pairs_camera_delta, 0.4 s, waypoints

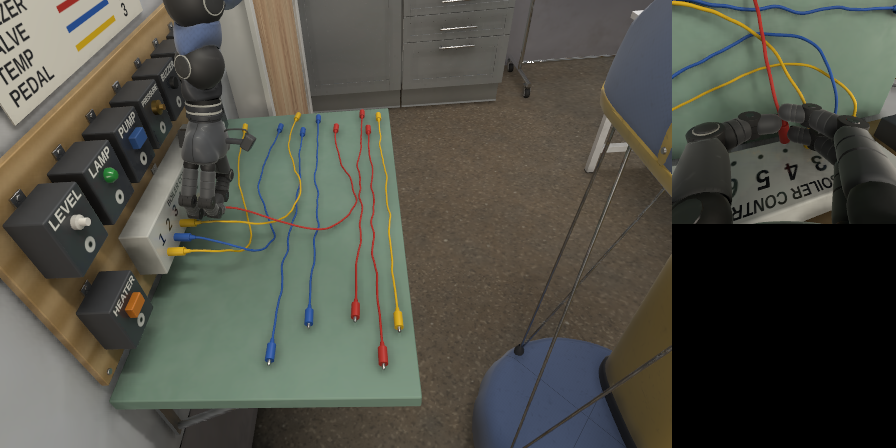R -231 -24 823, -5 88 48, -17 46 -87, 1, tips 0 -14 159, 15 3 159, -15 15 161. Base. Camera 1410, -9 -73 -67

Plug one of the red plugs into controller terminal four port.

position x=-19 y=+1 z=+1 rotation rx=-0.2 ry=+1.1 rz=+1.0 grip=-1 thumb thumb_x=+0 thumb_y=+13 thumb_z=-8 index index_x=+0 index_y=-9 index_z=-6 middle middle_x=+0 middle_y=-14 middle_z=-7 | base forward=+0 left=+0 turn_left=+0.0
